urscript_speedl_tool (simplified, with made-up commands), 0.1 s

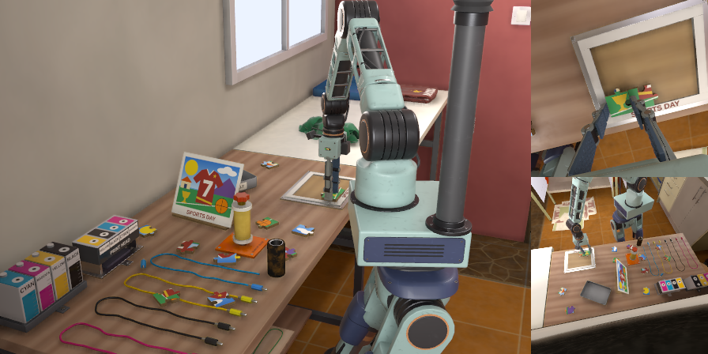R 197 759 1765, 0 100 0, 41 0 91, 47. Base. Camera 795, 0 37 93, 100 1 0

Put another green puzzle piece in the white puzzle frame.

speedl(in_tool([-0.010, -0.004, 0.001, 0.00, 0.00, 0.00]), a=5)
rq_move(135)
set_base([0.000, 0.000, 0.00])
